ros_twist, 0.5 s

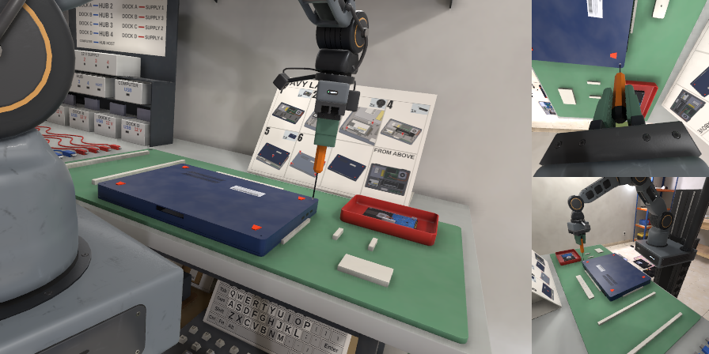R 592 -5 160, 1 0 -100, 89 46 1, 18. Base. Camera -9 -317 257, 78 57 -27, 61 -78 12

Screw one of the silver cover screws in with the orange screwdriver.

twist: {linear: {x: -0.010, y: 0.004, z: 0.000}, angular: {x: 0.02, y: 0.01, z: -2.25}}
gripper: {position: 0.008}
cmd_vel: {linear: {x: 0.000, y: 0.000}, angular: {z: 0.000}}
